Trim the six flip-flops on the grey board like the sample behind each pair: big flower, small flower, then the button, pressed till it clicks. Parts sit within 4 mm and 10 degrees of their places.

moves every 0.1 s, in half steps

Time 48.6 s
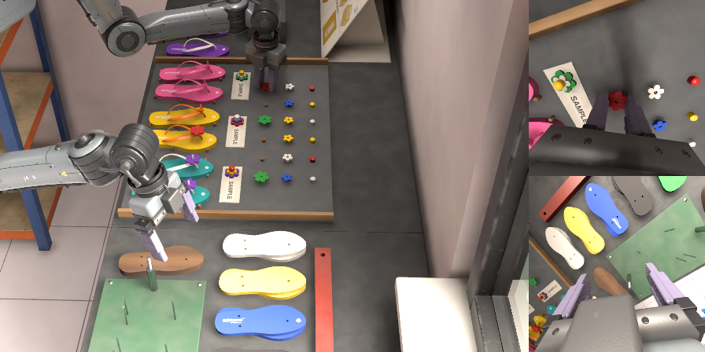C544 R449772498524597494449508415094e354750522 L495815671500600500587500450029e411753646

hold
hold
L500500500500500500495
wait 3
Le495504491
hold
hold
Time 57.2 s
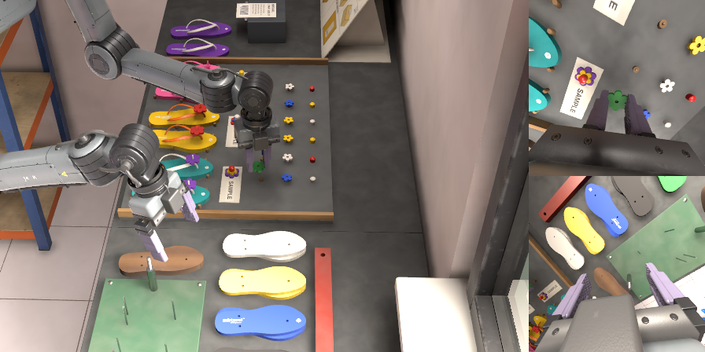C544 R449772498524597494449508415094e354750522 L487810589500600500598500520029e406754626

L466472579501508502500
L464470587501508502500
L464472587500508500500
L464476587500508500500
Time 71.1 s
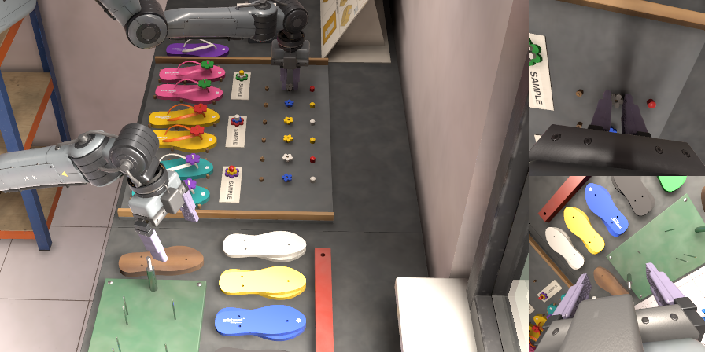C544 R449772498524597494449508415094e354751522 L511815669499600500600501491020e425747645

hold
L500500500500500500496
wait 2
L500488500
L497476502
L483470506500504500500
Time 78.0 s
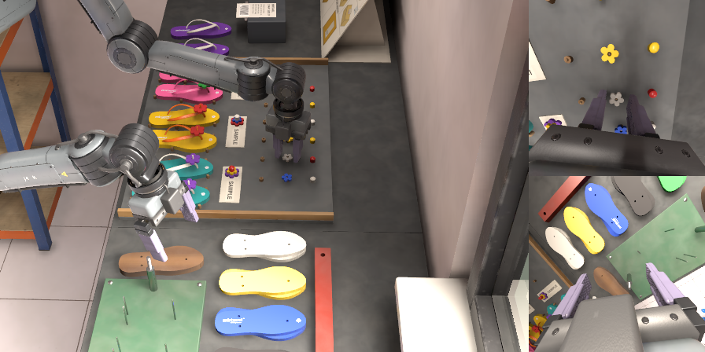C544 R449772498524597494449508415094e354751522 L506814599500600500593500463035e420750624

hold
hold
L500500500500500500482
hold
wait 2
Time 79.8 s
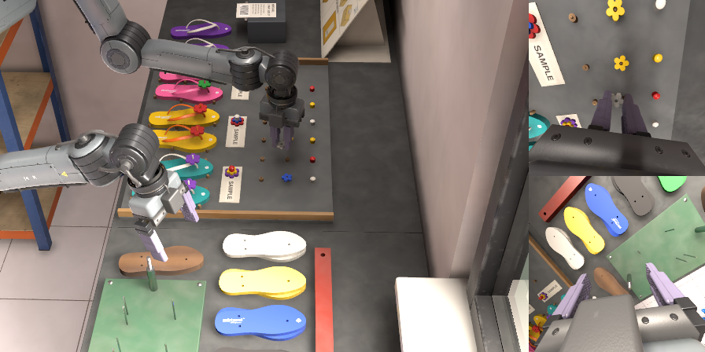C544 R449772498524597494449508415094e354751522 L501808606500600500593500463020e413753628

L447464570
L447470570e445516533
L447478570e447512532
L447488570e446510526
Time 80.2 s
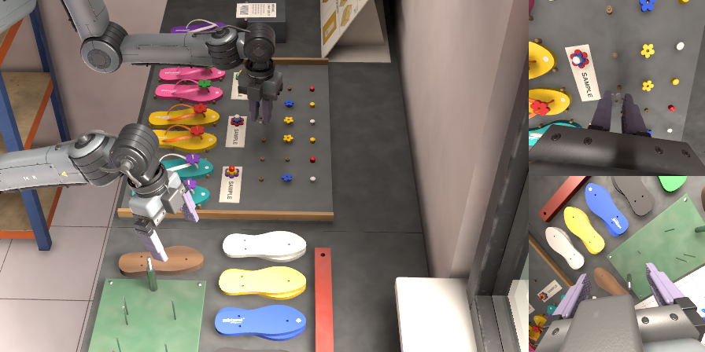C544 R449772498524597494449508415094e354751522 L491801620500600500593500463020e400756635

L447496570e443508518
L447500570e443506514
L447500570e445502510
L447500570e447500505
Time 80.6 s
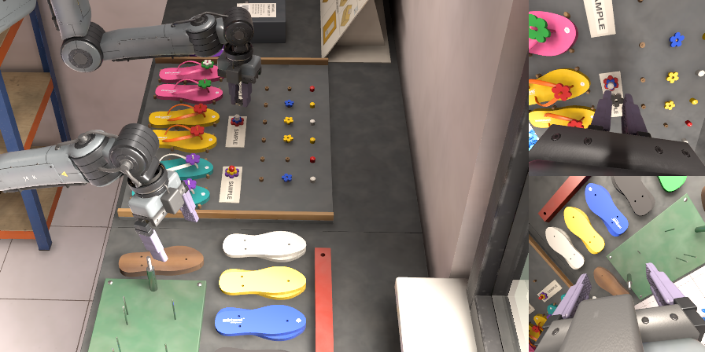C544 R449772498524597494449508415094e354750522 L479800635500600500593500463020e388758638

L448500569e451500500
L448502569e455500495
L447502570e458498493
L448500569e463496490
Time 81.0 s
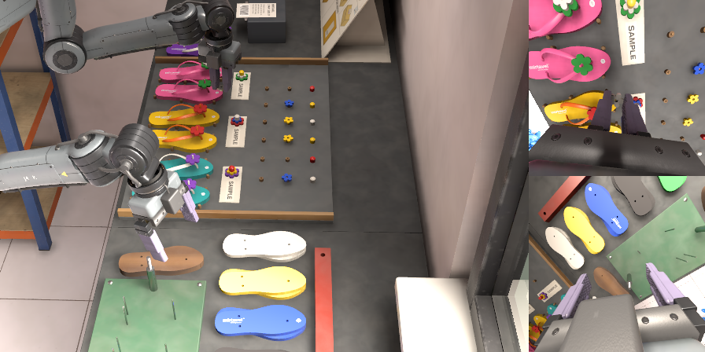C544 R449772498524597494449508415094e354751522 L467800651500600500593500463020e377758637

L455502560e471496487
L463504551e478498487
L472508536e486498492
L481510523
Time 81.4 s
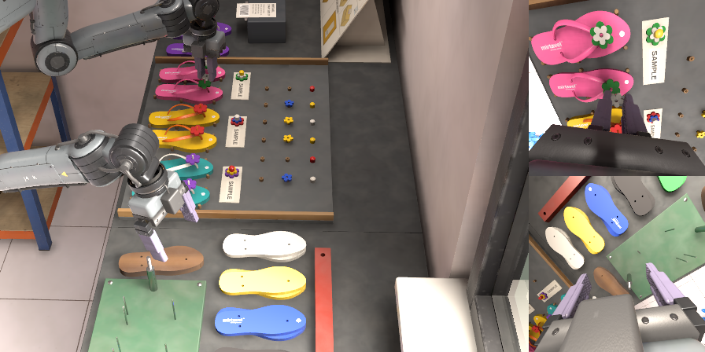C544 R449772498524597494449508415094e354751522 L456801664500600500593500463020e372757633

L489506513
L497502507
hold
L500500500
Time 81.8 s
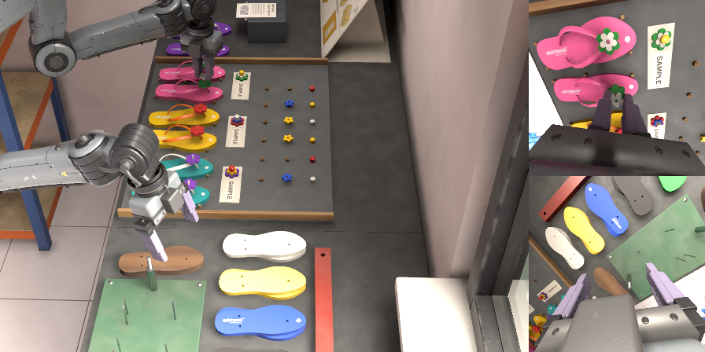C544 R449772498524597494449508415094e354751522 L455802666500600500593500463020e371757633

hold
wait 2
L500504500
L500510500
L500514500
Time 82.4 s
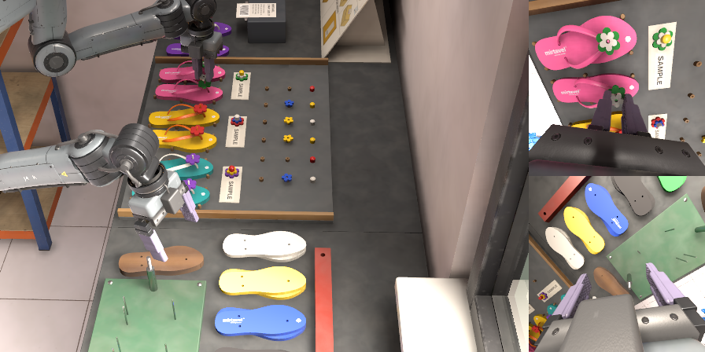C544 R449772498524597494449508415094e354751522 L455803666500600500593500463020e371757633

L500514500
L499514498
L499516498500500500515
L500510500
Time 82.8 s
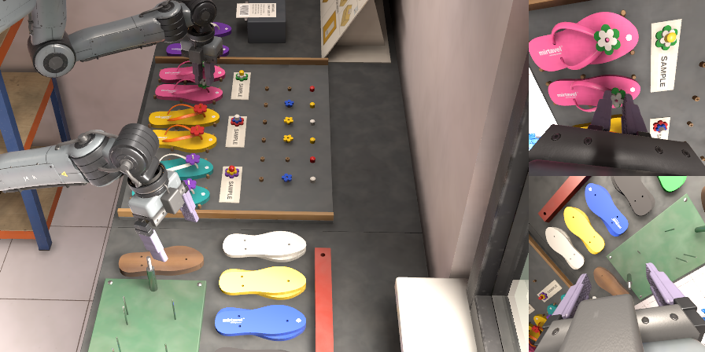C544 R449772498524597494449508415094e354751522 L455807666500600500593500463020e371757632

hold
hold
hold
hold
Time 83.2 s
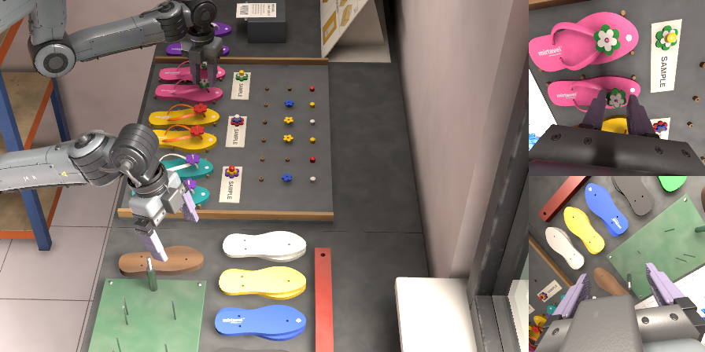C544 R449772498524597494449508415094e354751522 L455807666500600500593500463035e371757632

hold
hold
L500490500
L502480499
L512476497
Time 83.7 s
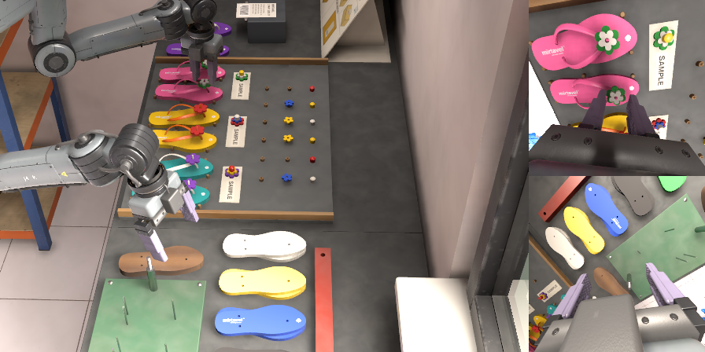C544 R449772498524597494449508415094e354751522 L455804666500600500593500463035e371757632

L526476493
L559486485
L589498476500502500500
L603508472
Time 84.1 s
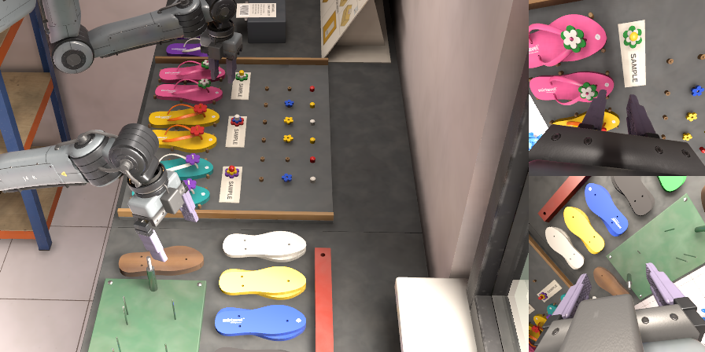C544 R449772498524597494449508415094e354751522 L470802662500600500593500462035e382758637

L603516472500502500500
L601524473
L601528473499502498500
L601526473499502498500
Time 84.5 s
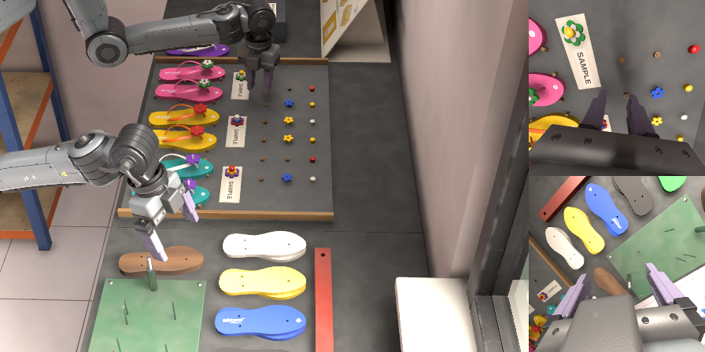C544 R449772498524597494449508415094e354751522 L493807656499600500592501461035e402756640

L597522474499502498500
L577514481
L553506487
L525502492502502499500
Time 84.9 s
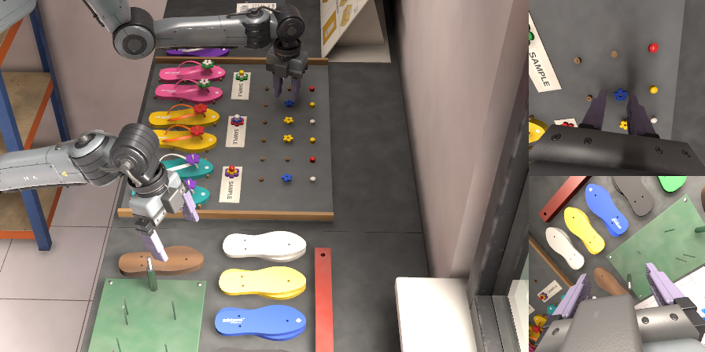C544 R449772498524597494449508415094e354751522 L508810652500600500592500460035e418751640

L509502495
hold
hold
hold
L500514500
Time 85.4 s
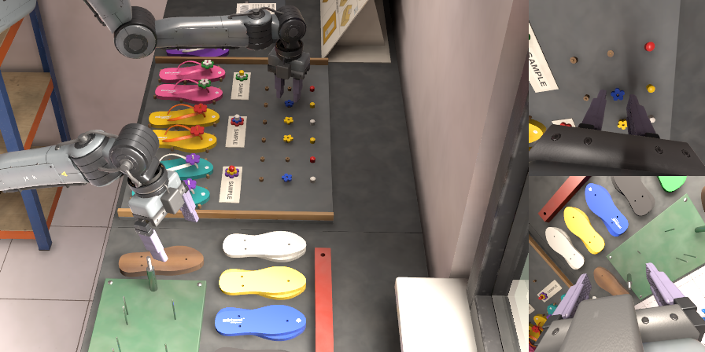C544 R449772498524597494449508415094e354751522 L509810652500600500591500460035e419750640

L500526500
L500522500
L501514502
L501506502
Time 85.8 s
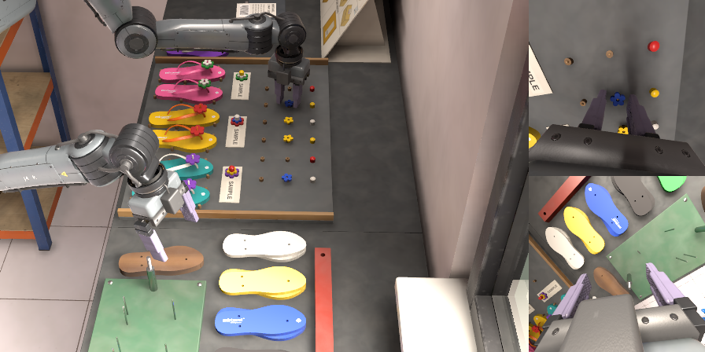C544 R449772498524597494449508415094e354751522 L509815652500600500591500460035e420750640

L500502500
L500500500499500498482
hold
hold
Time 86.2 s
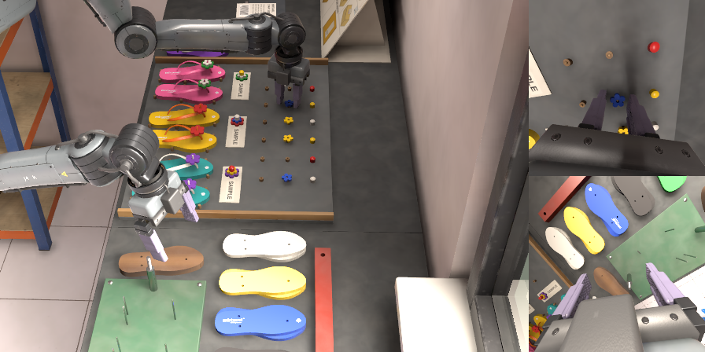C544 R449772498524597494449508415094e354751522 L509815652501600500591499460035e420750640

hold
hold
hold
hold
hold
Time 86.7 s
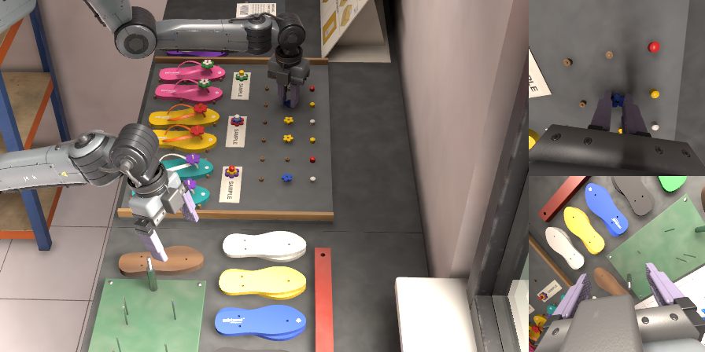C544 R449772498524597494449508415094e354751522 L509815652501600500591499460021e419750640

L500490500501500502495
L497478499500498500500
L486472497500492500500
L468470494498484501500
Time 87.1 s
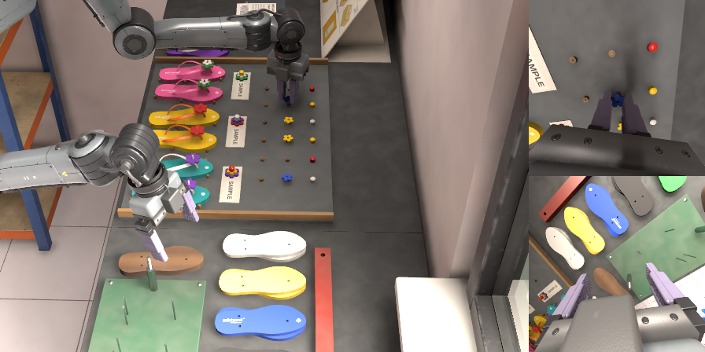C544 R449772498524597494449508415094e354751522 L508811652500600500593500462020e418751640

L446462488498480501500
L428454485501478502500
L422462484501476502500e429520510
L422474484498476501500e430516512
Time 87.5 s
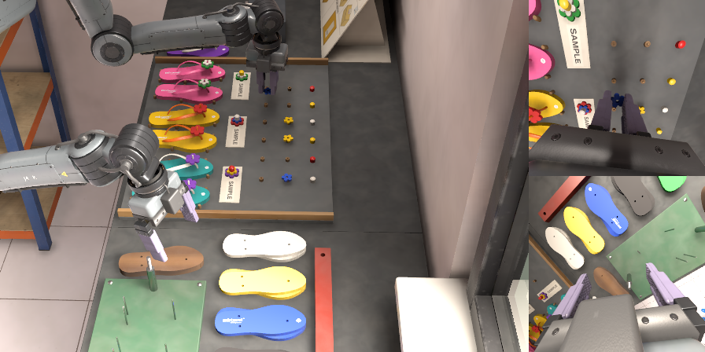C544 R449772498524597494449508415094e354751522 L493802649501600500598500479020e404756640

L421486482498478501500
L421496482501476502500
L422500484501476502500
L422500484498478501500
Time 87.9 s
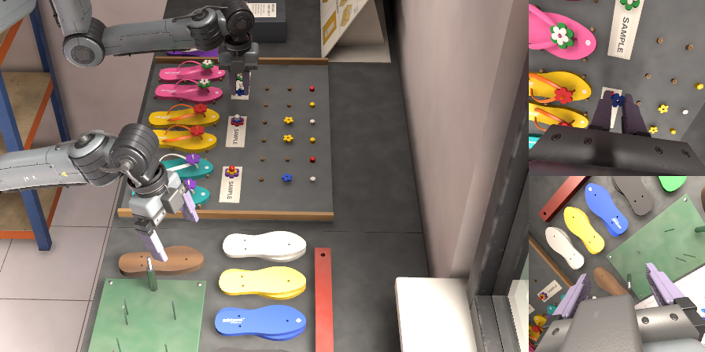C544 R449772498524597494449508415094e354751522 L476800645500600500600500497020e387758643

L422502484498476501500
L425502485500476500500
L433502487501478502500
L444504489501480502500
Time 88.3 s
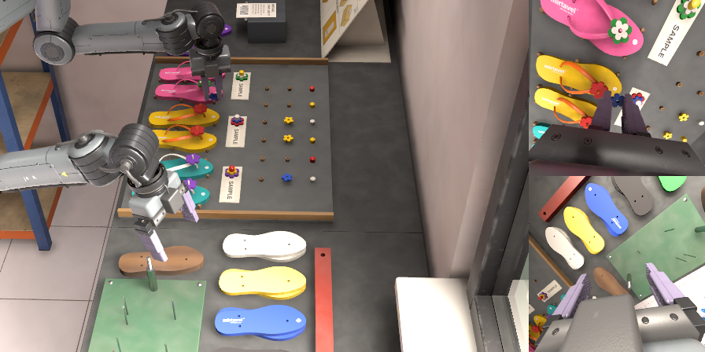C544 R449772498524597494449508415094e354751522 L459800642500600500599500515020e371756645

L462508491500484500500
L475510494500488500500
L486506497498494501500
L495502499500498500500
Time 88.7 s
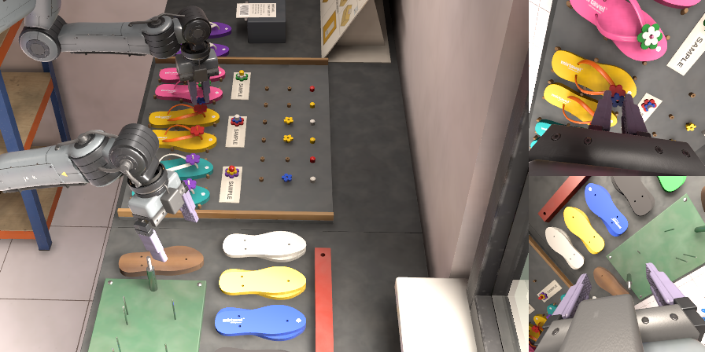C544 R449772498524597494449508415094e354751522 L453802640500600500597500524020e365755645

L499500498500498500500
hold
hold
hold
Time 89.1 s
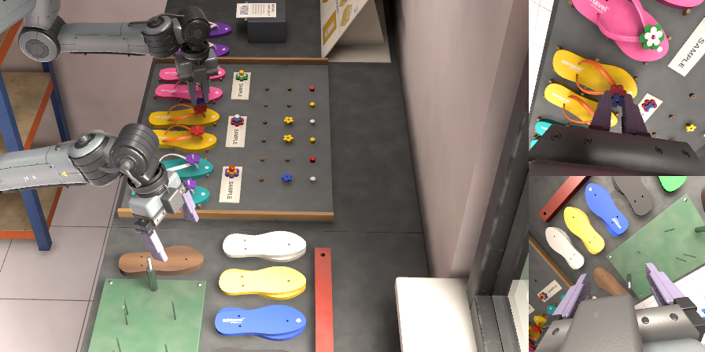C544 R449772498524597494449508415094e354751522 L453802640500600500597500525020e364755645

L498506501500502500500
L498510501
L500512500
L500514500
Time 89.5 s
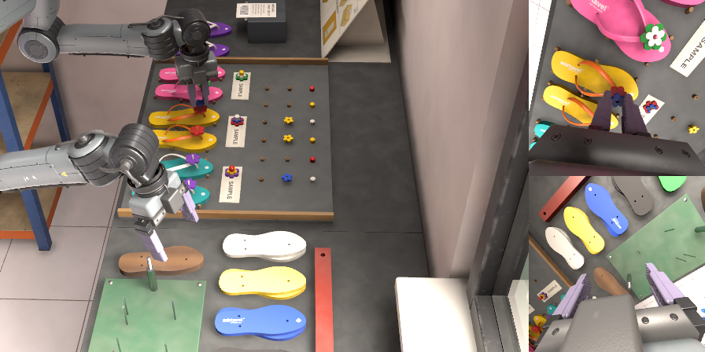C544 R449772498524597494449508415094e354751522 L453804640500600500597500524020e364755644

L500516500
L500516500500500500515
hold
hold
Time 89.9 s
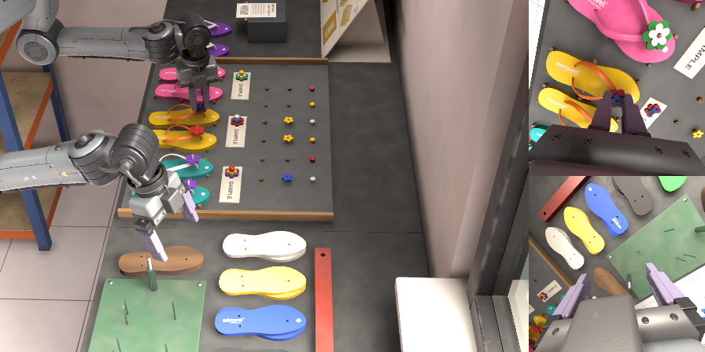C544 R449772498524597494449508415094e354751522 L453806640500600500597500524026e364755643

hold
hold
hold
L500490500
L502480499
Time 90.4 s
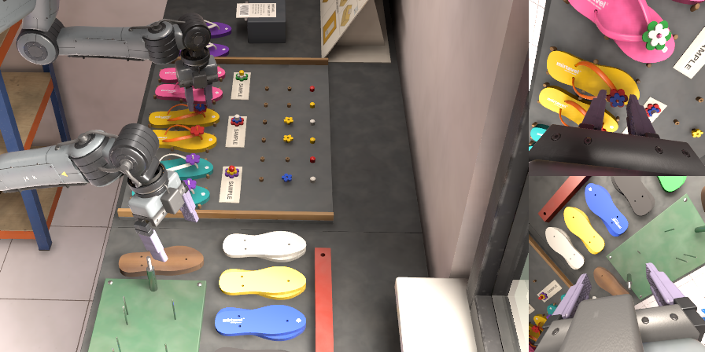C544 R449772498524597494449508415094e354751522 L453806640500600500597500524035e364755643

L507476493500502500500
L516478481500506500500
L540486454500510500500
L560496433500512500500
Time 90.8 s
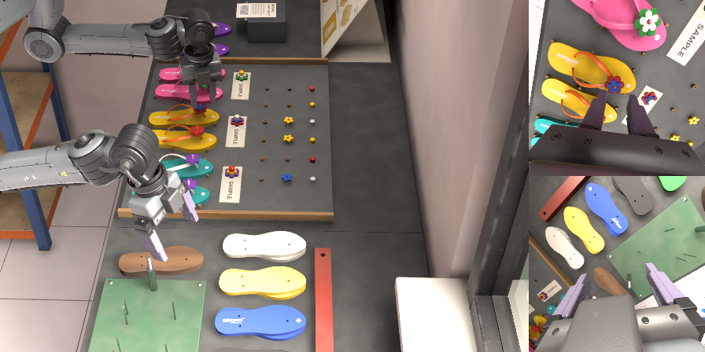C544 R449772498524597494449508415094e354751522 L457801635500600500598500520035e369756646

L570500422500512500500
L570504422500512500500
L568510423499512498500
L567514422499512498500
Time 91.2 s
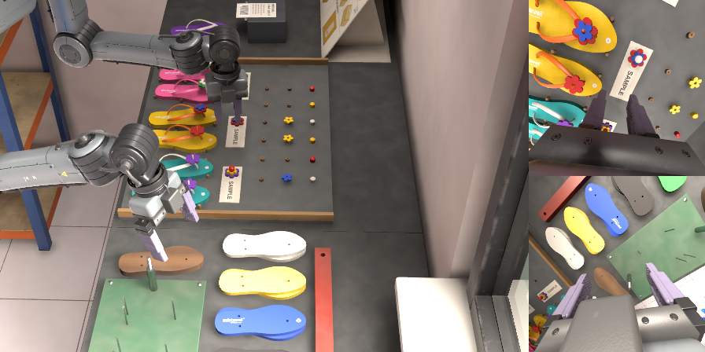C544 R449772498524597494449508415094e354751522 L473802618500600500599500510035e387758642

L567518422500514500500
L568520423500514500500
L568520423499512498500
L565520423499512498500
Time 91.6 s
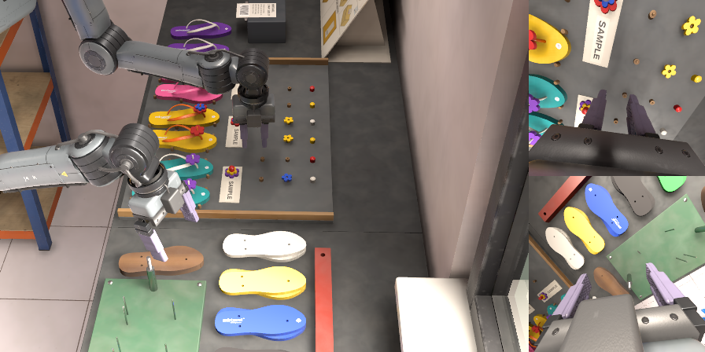C544 R449772498524597494449508415094e354751522 L488807601500600500600500500035e404756631

L565516423499512498500
L565512425500512500500
L552508440498512501500
L534502460497510499500
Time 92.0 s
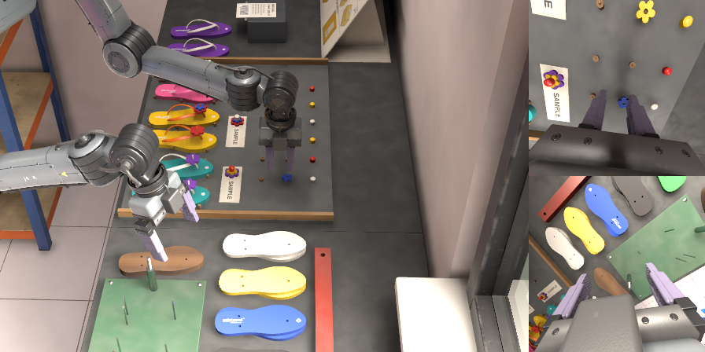C544 R449772498524597494449508415094e354751522 L502810585499600500600501491035e419749619

L516502481499506498500
hold
L502500499
hold
hold
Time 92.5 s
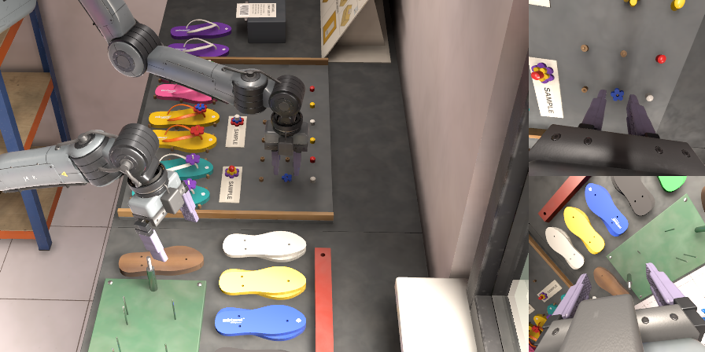C544 R449772498524597494449508415094e354751522 L504810582500600500599500488035e422747618

hold
L500514500
L500526500
L497524499
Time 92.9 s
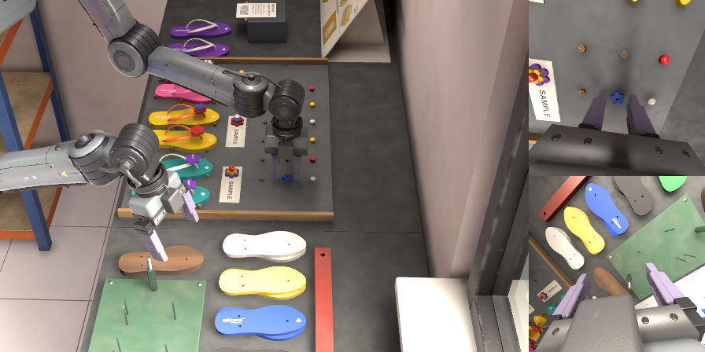C544 R449772498524597494449508415094e354751522 L504814582500600500599500488035e422747617

L500514500
L500508500
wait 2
L500500500500500500482
hold
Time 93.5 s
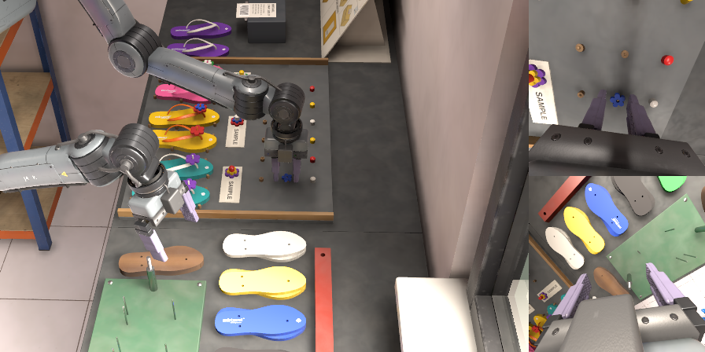C544 R449772498524597494449508415094e354751522 L504815582500600500599500488035e422747617

hold
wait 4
L500500500500500500495
hold
hold
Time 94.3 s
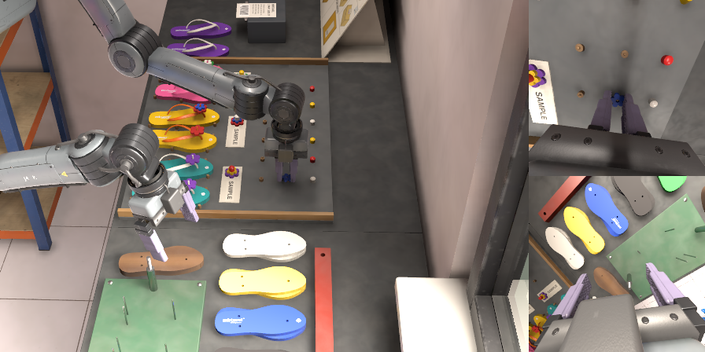C544 R449772498524597494449508415094e354751522 L504815582500600500599500488021e422747617

L498488501
L497476502500498500500
L486472511500496500500
L470470520500492500500
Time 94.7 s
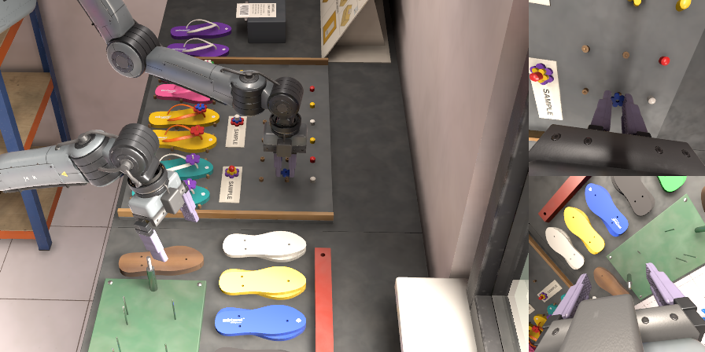C544 R449772498524597494449508415094e354751522 L503811583500600500599500490020e420748618

L451464535501488502500
L435456547501488502500
L428462551500488500500e442524559
L426472552500486500500e443520560
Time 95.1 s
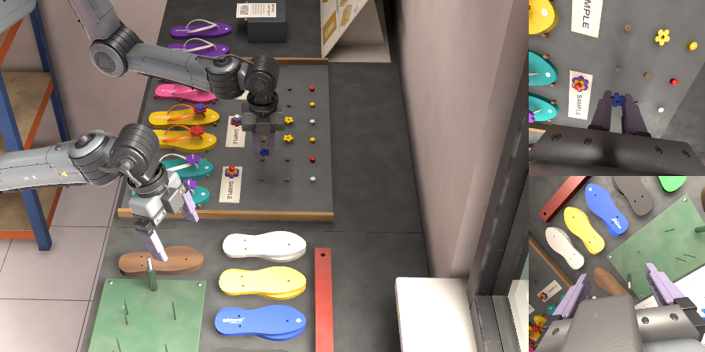C544 R449772498524597494449508415094e354750522 L490802592501600500600499499020e408754629

L427486549501486502500
L428496551501488502500
L428500551501488502500
L428502551501486502500
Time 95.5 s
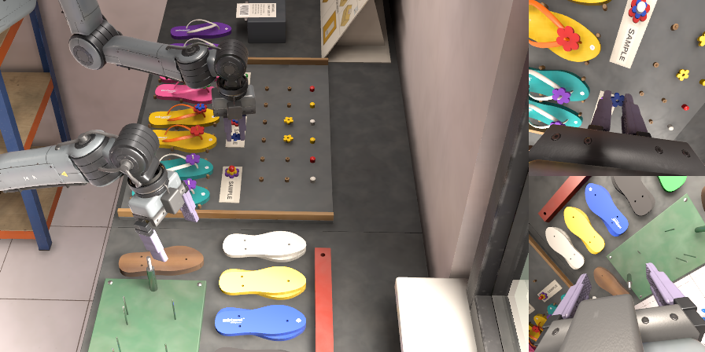C544 R449772498524597494449508415094e354751522 L473800603500600500600500509020e393757641

L428502551500488500500
L430502550500488500500
L438502545501488502500
L449504536501488502500
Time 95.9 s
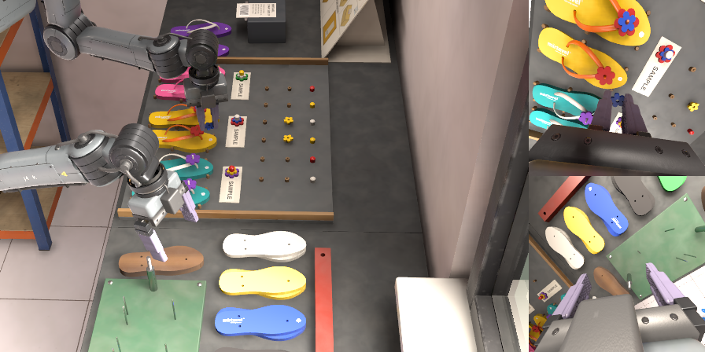C544 R449772498524597494449508415094e354751522 L458800614500600500598500519020e377756650

L462508526500490500500
L475510517500494500500
L487508510500496500500
L496502505
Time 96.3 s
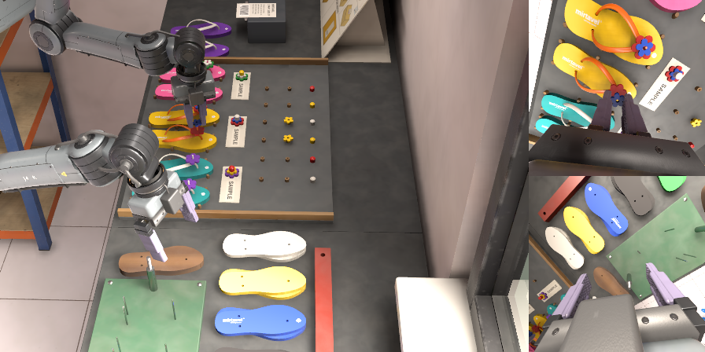C544 R449772498524597494449508415094e354751522 L452802619500600500597500524020e370755652

hold
hold
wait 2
L499506498
L499510498
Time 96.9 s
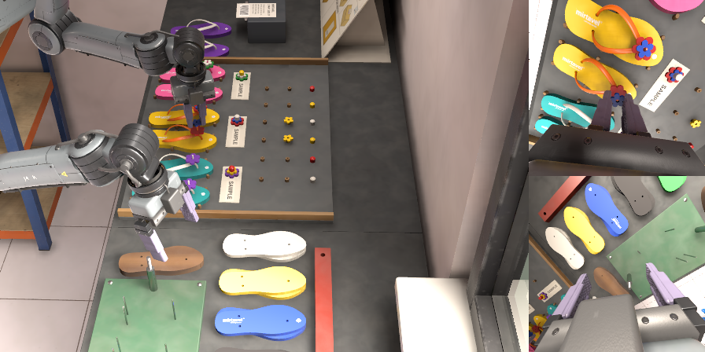C544 R449772498524597494449508415094e354751522 L451802619500600500597500524020e370755652

L499512498
L500514500
L501516502
L500516500500500500514
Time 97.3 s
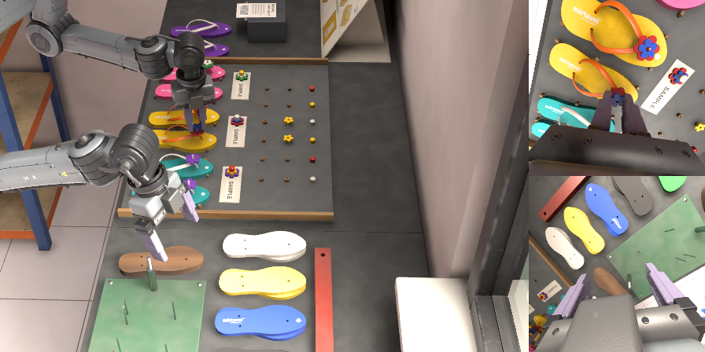C544 R449772498524597494449508415094e354751522 L451805619500600500597500524020e369755650

hold
L500502500
hold
hold
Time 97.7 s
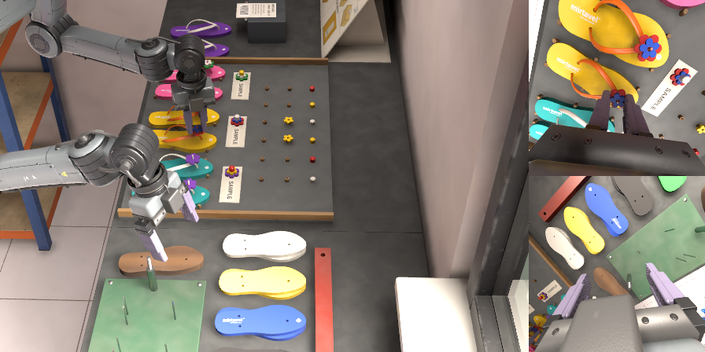C544 R449772498524597494449508415094e354751522 L451807619500600500597500524032e368755650

hold
hold
hold
L500490500
L501480502e512500516
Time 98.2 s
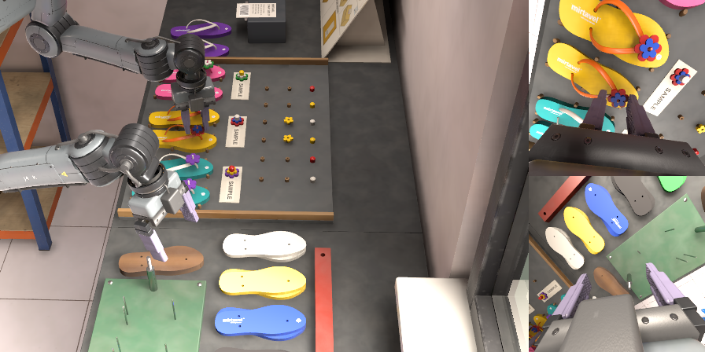C544 R449772498524597494449508415094e354751522 L451806618500600500597500524035e369755650

L509474504500504500500
L525476506500512500500
L552486513500520500500
L578496520500526500500
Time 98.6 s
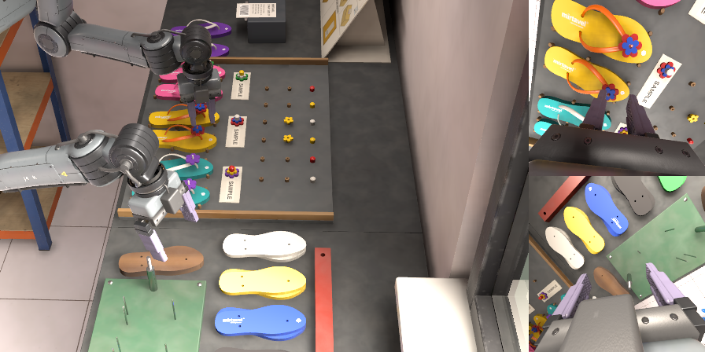C544 R449772498524597494449508415094e354751522 L457801620500600500599500516035e374756650

L589504523500528500500
L589510523500528500500
L587516524500528500500
L588520526500528500500
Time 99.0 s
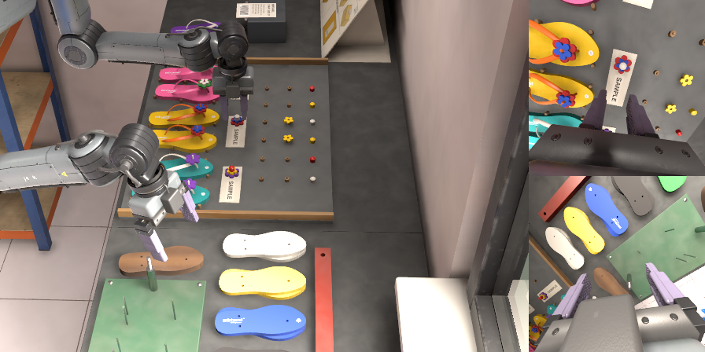C544 R449772498524597494449508415094e354751522 L475803625500600500600500497035e390758640

L588522526502530499500
L590524525501530497500
L587522524501528497500
L585516523502528499500
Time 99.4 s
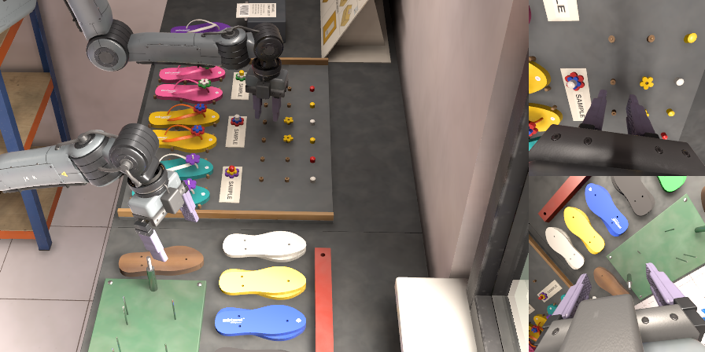C544 R449772498524597494449508415094e354751522 L497809631500600500596500472035e407755635

L568510519500526500500
L548504513499520498500
L522502505501512497500
L507500503
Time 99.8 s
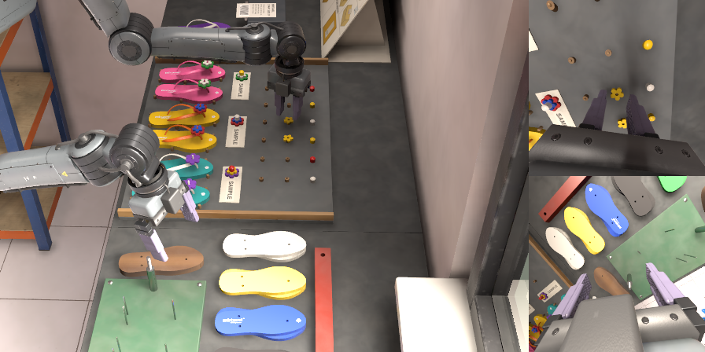C544 R449772498524597494449508415094e354751522 L508810634500600500590500457035e418751635

hold
L500500500500500500500
hold
hold
L500514500
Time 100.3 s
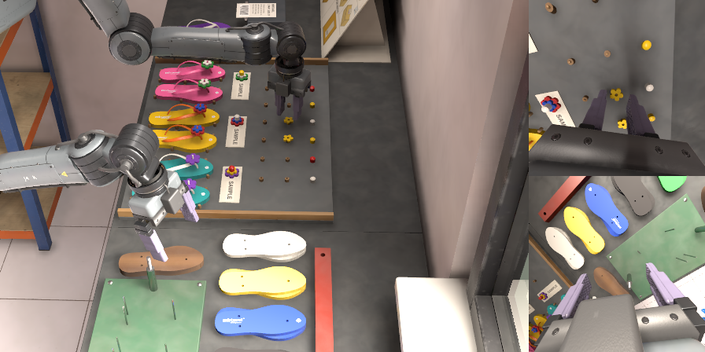C544 R449772498524597494449508415094e354751522 L508810634500600500590500456035e418751635

L500526500
L500524500
L500516500
hold
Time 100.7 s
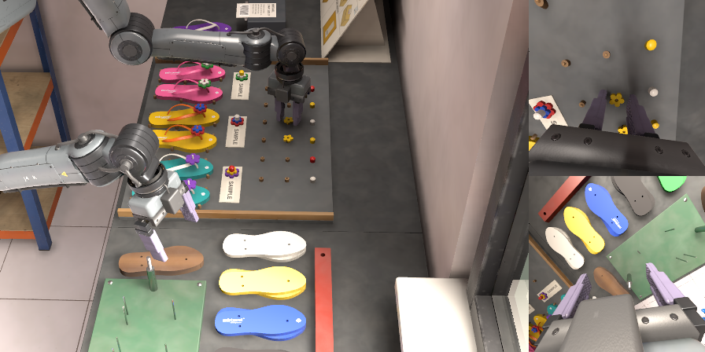C544 R449772498524597494449508415094e354751522 L508815634500600500590500457035e418751634

hold
L500500500500500500482
hold
hold
hold
